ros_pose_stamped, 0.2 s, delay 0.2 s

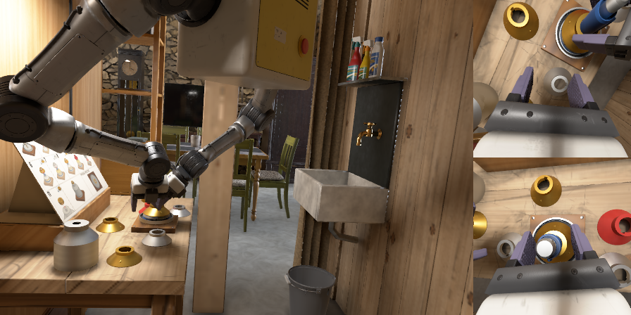R 395 -108 89, 46 52 -72, 74 -67 0, 61. L 327 -6 111, 45 -28 -85, -53 -85 0, 61. Base. Camera -402 655 404, 54 -83 -14, -83 -55 7
right_pose: {position: {x: 0.3947, y: -0.1076, z: 0.0888}, orientation: {x: -0.847, y: -0.377, z: -0.342, w: 0.152}}
right_gripper: {position: 0.0608}
left_pose: {position: {x: 0.3273, y: -0.0057, z: 0.1114}, orientation: {x: 0.924, y: -0.266, z: 0.266, w: 0.075}}
left_gripper: {position: 0.0609}
base: {forward: 0.0000, left: 0.0000, turn_left: 0.000}

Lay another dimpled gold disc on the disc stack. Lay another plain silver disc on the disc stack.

right_pose: {position: {x: 0.3842, y: -0.1183, z: 0.1029}, orientation: {x: -0.849, y: -0.373, z: -0.343, w: 0.151}}
left_pose: {position: {x: 0.3184, y: 0.0127, z: 0.1075}, orientation: {x: 0.923, y: -0.278, z: 0.253, w: 0.077}}
base: {forward: 0.0001, left: -0.0001, turn_left: 0.000}
